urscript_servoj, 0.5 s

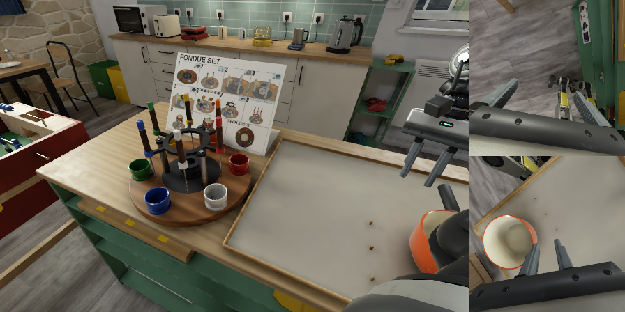R joints 45 126 -65 103 -55 84 -121, 173 -528 163, -10 28 -95, 99 14 -6, 30. L joints 114 78 -92 121 -74 106 -135, 331 329 231, 0 0 -100, 0 -100 0, 110. Torso joints 389. Base. Head -34 37. Camera 112 -49 456, 66 -45 -61, -56 -83 0
servoj([0.7914, 2.2039, -1.1318, 1.8058, -0.9552, 1.4687, -2.1117]) # right
rq_move(186) # right
servoj([1.9919, 1.3665, -1.5993, 2.1133, -1.2914, 1.8529, -2.3542]) # left
rq_move(0) # left
set_torso([0.389])
set_base([0.000, 0.000, 0.0000])
set_head([-0.5991, 0.6508])

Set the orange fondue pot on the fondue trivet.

servoj([0.7873, 2.1982, -1.1251, 1.8056, -0.9569, 1.4698, -2.1047]) # right
servoj([1.9921, 1.3724, -1.5979, 2.1149, -1.2926, 1.8539, -2.3582]) # left
set_base([0.000, 0.000, -0.0764])
